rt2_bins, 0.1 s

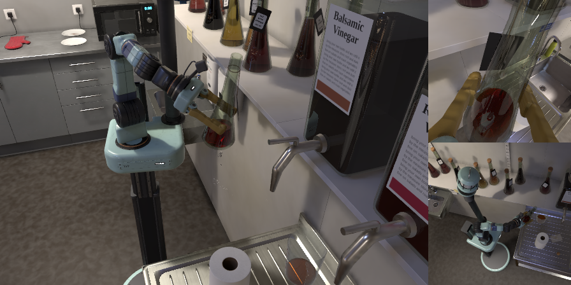R 338 261 1449, 40 78 -48, 84 -52 -14, 56. Camera 1060 128 1885, -81 12 -57, 14 99 1

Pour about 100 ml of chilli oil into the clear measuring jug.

0 128 128 128 128 128 128 137
